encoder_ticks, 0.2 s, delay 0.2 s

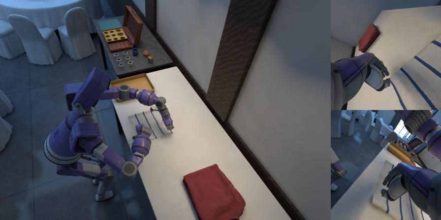R joints 95 58 -73 118 101 -58 -39, 412 -96 71, 0 8 -100, 0 100 8, 13, tips 16 36 122, 21 63 124, 4 65 124, -13 68 122. L joints 111 2 -82 46 96 -58 -56, 643 -98 69, 24 7 -97, -1 100 7, 10, tips 16 -37 121, 21 -61 123, 4 -64 124, -13 -68 122. Torso joints 381. Base. Camera 198 -1021 1416, 27 61 -75, 93 -37 4
3129,2710,1222,3393,3199,1387,1608,13,16,36,122,21,63,124,4,65,124,-13,68,122,3312,2067,1113,2575,3140,1387,1416,10,16,-37,121,21,-61,123,4,-64,124,-13,-68,122,381,0,0,2048

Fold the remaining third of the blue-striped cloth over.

3117,2719,1209,3381,3175,1375,1591,26,15,26,124,21,67,126,4,67,126,-13,68,122,3280,2033,1136,2514,3152,1412,1362,26,15,-26,125,21,-68,126,4,-66,125,-13,-68,122,381,0,0,2048
